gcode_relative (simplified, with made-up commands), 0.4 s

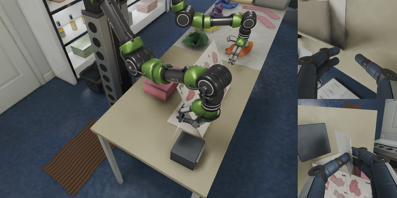R 566 -360 992, -57 -2 -82, -82 -4 57, 0, tips 0 -2 142, 12 9 145, -12 9 146. L 579 262 864, -3 -62 -79, 3 79 -62, 30, tips 0 24 146, 12 -23 147, -12 -23 147. Base. Camera 732 -795 1597, -41 55 -73, 83 55 -5

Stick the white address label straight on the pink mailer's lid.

T1 G91 G1 X-0.4 Y0.1 Z0.2
T2 G91 G1 X-0.3 Y0.0 Z0.2 A0.0 B0.0 C0.0 S29.4
M100 (base) -108.3 0.1 0.0
